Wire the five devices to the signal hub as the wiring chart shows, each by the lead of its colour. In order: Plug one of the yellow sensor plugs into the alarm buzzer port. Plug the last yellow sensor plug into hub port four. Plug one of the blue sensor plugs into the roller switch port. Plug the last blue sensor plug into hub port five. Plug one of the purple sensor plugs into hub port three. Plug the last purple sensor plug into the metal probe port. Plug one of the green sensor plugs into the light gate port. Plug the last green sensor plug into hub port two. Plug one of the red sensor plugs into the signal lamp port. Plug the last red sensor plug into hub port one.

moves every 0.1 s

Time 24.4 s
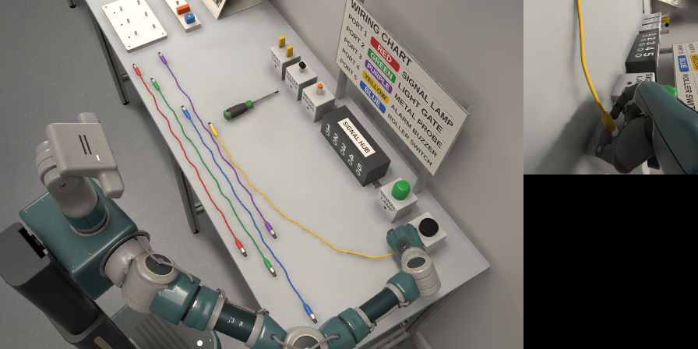C559 R600815388551579533447499585010t521530607i519564607m506544564r490542556l478541551e520773311

Rt497496500i498504500m500498507r500498506l500499504
Rt498498499m500499507r500499504l501498505
Rt498499499m500500506r501498504l501499506
Rr501498503
Rm500501503r500499503l501500503
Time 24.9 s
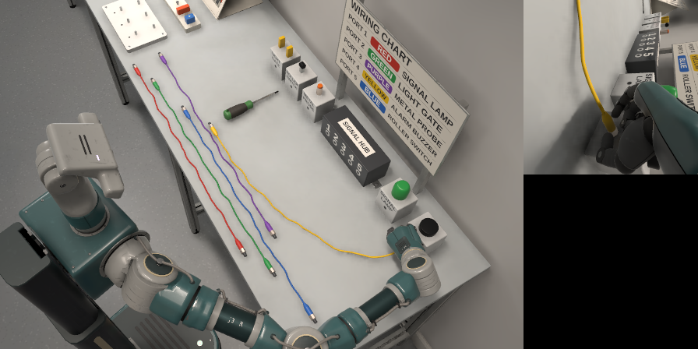C559 R600815388551579533447499585014t517527606i517567608m506543573r490539563l478539558e520773311

Rr500500502
Rm500500501r500500502
Rr500500502l500500501
R496494499r500501501
R493484497r500501501e499490492
R487477494501502501500e497487484
R481474492502506505500
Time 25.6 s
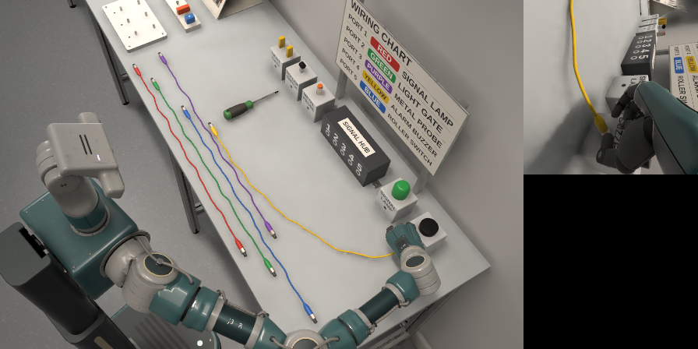C559 R598811387552579533447499585014t517527606i517567608m506543574r490540566l479539560e520769307

R477481492502510509500
R477489493503513511500
R477496495503514512500
R477498494504514513500
R477498494504514513500
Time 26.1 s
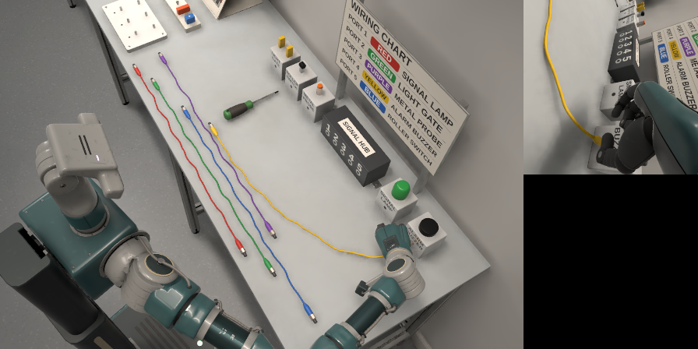C559 R587805383544586527466488593014t517527606i517567608m506543574r490540566l479539560e514763295

R477498494504515513500
R477498494503515514500
R478498494503515514500
R478498494503514513500
R477498494504514513500
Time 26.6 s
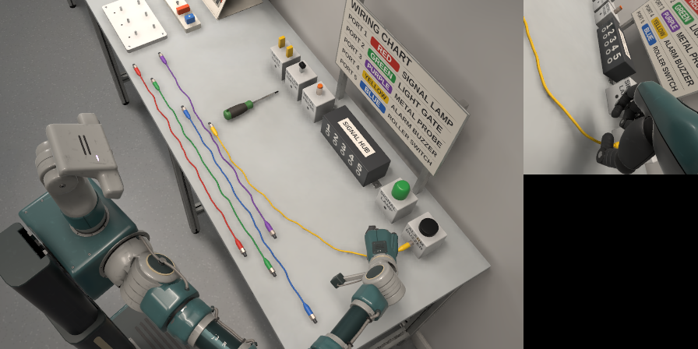C559 R575805380527593524498476597014t517527606i517567608m506543574r490540566l479539560e509756286

R477498494504515513500
R477498494503515513500
R478498494503515513500
R478499494503514513500
R477498494504515513500
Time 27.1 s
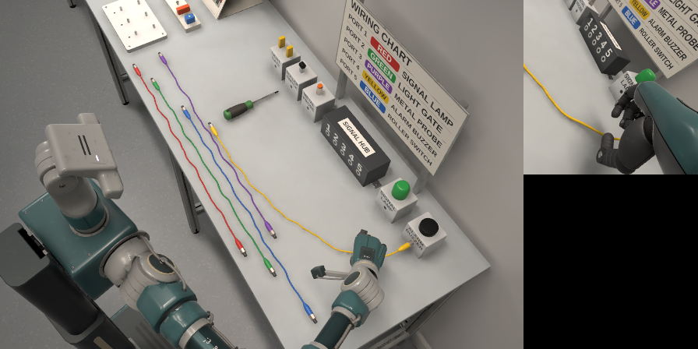C559 R563804377512596525528473592014t517527606i517567608m506543574r490540566l479539560e503748280

R477498494504515513500
R477498493503515513500
R478499493503514513500
R478499494503514513500
R477499494503515513500
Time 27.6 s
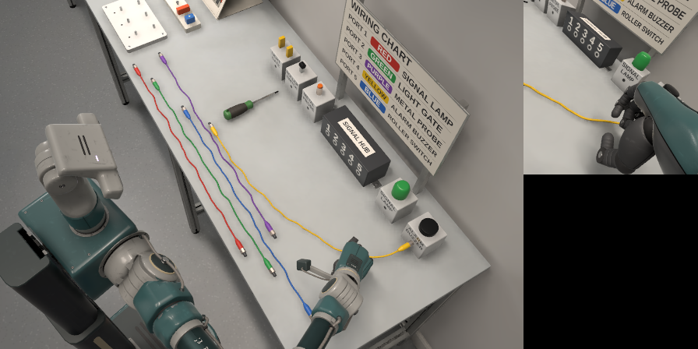C559 R552804373497595530556477580014t517527606i517567608m506543574r490540566l479539560e496737276

R477498494503515513500
R477498494504515513500
R477499494504515513500
R477500493503515513500
R478499494503514513500
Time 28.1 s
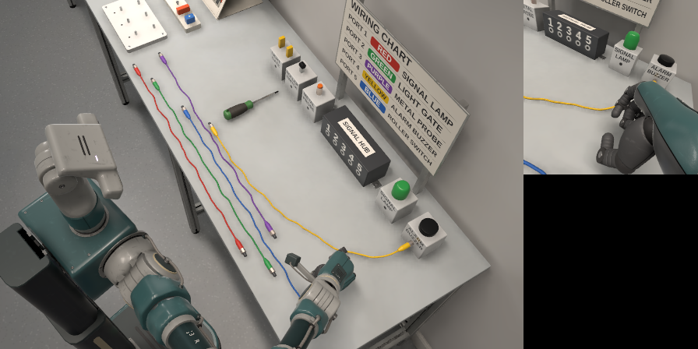C559 R541803370484591539579488561014t517527606i517567608m506543574r490540566l479539560e490722277

R480499495503513512500
R483500496503511510500
R487500497502508507500
R491500499501505504500
hold
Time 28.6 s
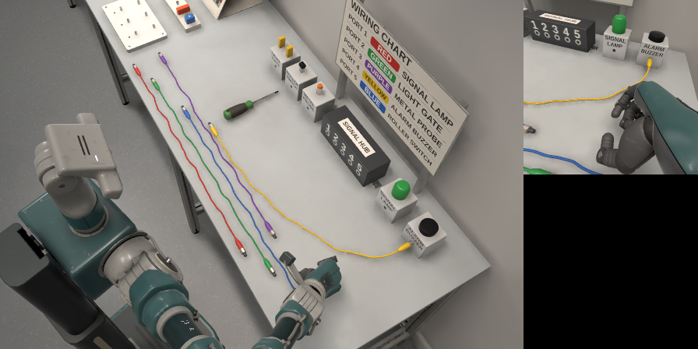C559 R533803368478586546589498546014t517527606i517567608m506543574r490540566l479539560e487711281

hold
hold
hold
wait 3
R498500502
hold
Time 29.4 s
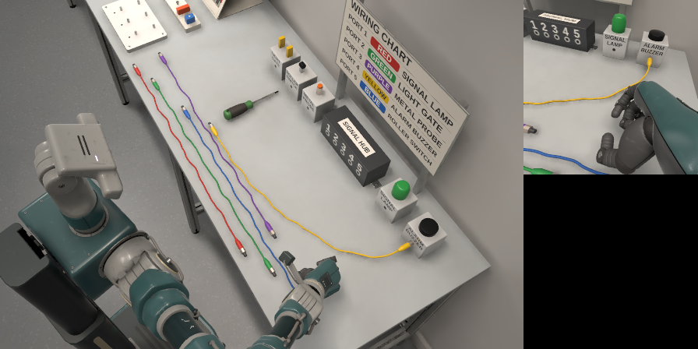C559 R533803368478586546589498546014t517527606i517567608m506543574r490540566l479539560e488711282

hold
hold
B500502500
B502508500
B504516500
B507525500
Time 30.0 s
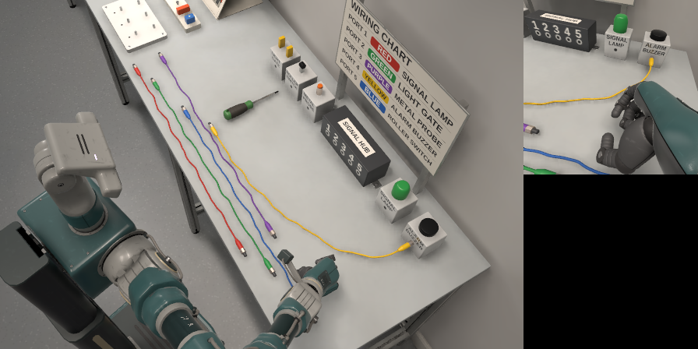C559 R532803370477586546589498546014t517527606i517567608m506543574r490540566l479539560e486710284

B509534500
B511542500
B513549500
B515555500
B516561500
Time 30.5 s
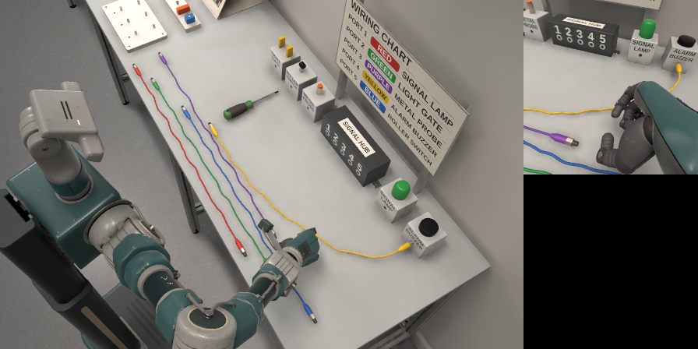C559 R520803390477586546589498546014t517527606i517567608m506543574r490540566l479539560e475710304

B517565500
B518569500
B519571500
B519573500
B520573501
